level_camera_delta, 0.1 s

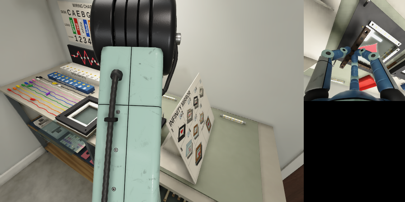R 1 499 499, 0 100 0, -88 0 47, 6, tips 0 -18 146, 5 4 146, -6 4 145. Base. Camera 1445, 2 61 79, 100 -3 0

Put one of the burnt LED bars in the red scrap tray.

R500500500500500500498t500515493i482488487m517490488 B502503500
